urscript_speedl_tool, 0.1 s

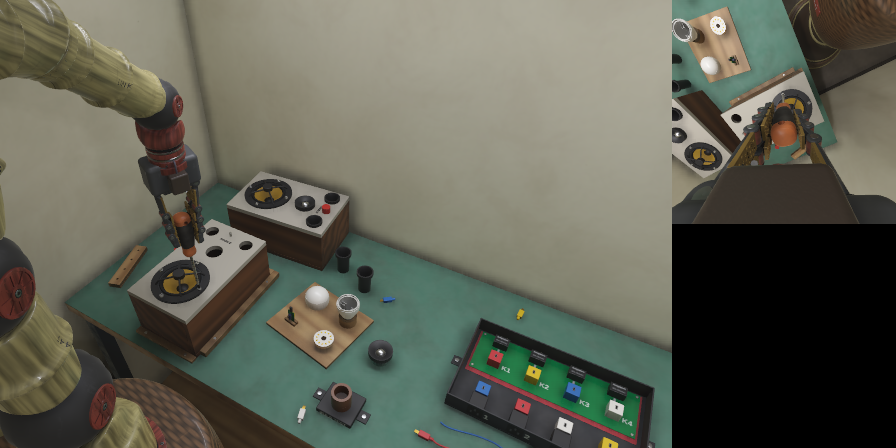R -299 656 739, -2 100 0, -81 -2 -58, 31. Base. Camera 954, 0 65 76, 100 0 0

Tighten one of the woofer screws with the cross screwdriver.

speedl(in_tool([0.000, -0.001, -0.015, 0.01, -0.01, 1.09]), a=5)
rq_move(254)
set_base([0.000, 0.000, 0.00])
